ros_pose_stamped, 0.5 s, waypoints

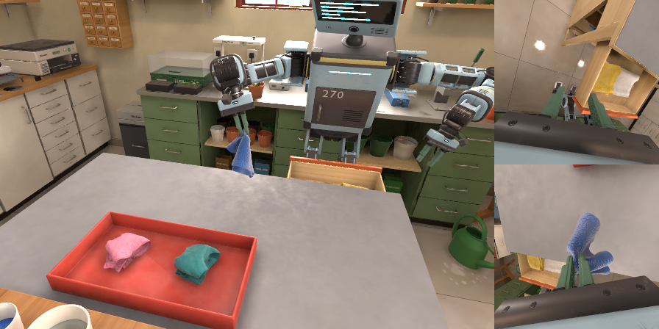R 628 -353 1057, 7 30 -95, 27 -92 -27, 9. L 335 339 884, 13 -35 -93, 16 -92 36, 46. Base. Camera 1543 -146 1476, -85 -18 -50, -22 98 2
right_pose: {position: {x: 0.6281, y: -0.3532, z: 1.0574}, orientation: {x: -0.979, y: -0.131, z: -0.054, w: 0.147}}
right_gripper: {position: 0.0093}
left_pose: {position: {x: 0.3347, y: 0.3385, z: 0.8840}, orientation: {x: 0.978, y: 0.088, z: 0.048, w: 0.181}}
left_gripper: {position: 0.0458}
base: {forward: 0.0000, left: 0.0000, turn_left: 0.000}

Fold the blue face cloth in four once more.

right_pose: {position: {x: 0.6283, y: -0.3529, z: 1.0578}, orientation: {x: -0.979, y: -0.130, z: -0.053, w: 0.148}}
right_gripper: {position: 0.0054}
left_pose: {position: {x: 0.3349, y: 0.3386, z: 0.8842}, orientation: {x: 0.978, y: 0.088, z: 0.048, w: 0.181}}
base: {forward: 0.0000, left: -0.0001, turn_left: 0.000}
